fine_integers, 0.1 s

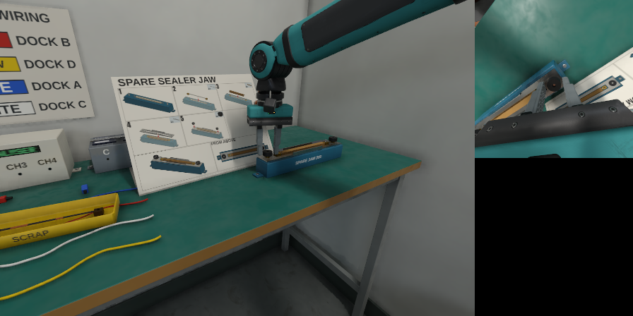R 647 59 73, 0 0 -100, 50 86 0, 34. Camera 230 461 278, 76 -54 -37, -58 -81 -1
64728,5946,7255,-8211,-30297,42,3376

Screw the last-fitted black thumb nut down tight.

64726,5940,7232,1964,-31328,56,3376
